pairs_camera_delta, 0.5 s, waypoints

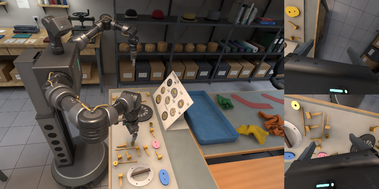R -80 222 934, -16 67 72, -49 -69 53, 110. L -90 -311 1492, -7 79 61, -20 -61 77, 110. Base. Camera 904, 7 -79 -61

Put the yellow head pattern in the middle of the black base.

R: position x=+31 y=+7 z=-43 rotation rx=-9.9 ry=+5.9 rz=-1.5 | L: position x=+0 y=+0 z=+0 | base forward=+0 left=+0 turn_left=+0.0
